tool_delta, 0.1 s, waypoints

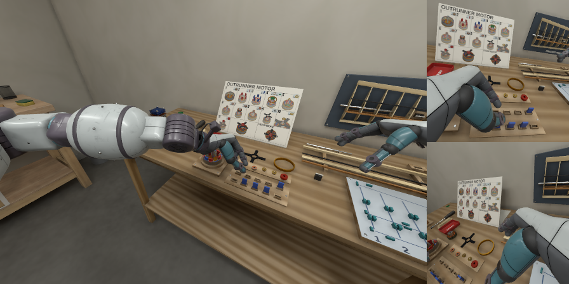R 415 267 369, -66 74 15, 24 1 97, 119, tips 21 -14 152, 30 130 154, 6 130 155. L 102 353 406, 62 75 -23, -33 -2 -94, 3, tips 21 -41 153, 24 -75 155, 9 -54 92. Base. Head 29 32. Camera 444, 0 54 84, 100 0 0

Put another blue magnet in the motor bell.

R500500500499499500500t500500500i500500500m500500500 L464501544499500501499t500500500m500500499 B500500500 E495500
